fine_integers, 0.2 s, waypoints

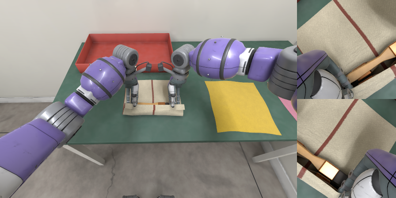R 460 -110 47, -71 0 -71, 71 0 -71, 0, tips 15 40 124, 22 50 126, 3 47 126, -13 47 122. L 459 64 48, -71 0 -71, -71 0 71, 0, tips 17 -47 121, 21 -58 126, 4 -51 124, -13 -49 121. Base. Head 0 55. Camera 139 0 548, 57 0 -82, 0 -100 0
45976,-10996,4729,-17544,-17645,7307,0,1484,3986,12444,2150,5010,12560,341,4741,12552,-1251,4656,12206,45875,6433,4834,17623,-17619,-7279,0,1726,-4749,12146,2100,-5764,12613,438,-5084,12408,-1295,-4892,12126,0,0,0,-15,9612

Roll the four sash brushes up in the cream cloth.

46859,-11052,5122,-17646,-17735,7190,57,2041,7830,10291,1801,2504,11276,507,3562,11881,-1250,4748,12203,46761,6454,5102,17750,-17713,-7163,0,2063,-7525,10461,1934,-3322,11447,490,-4349,11977,-1295,-4885,12126,7,14,0,11,9612
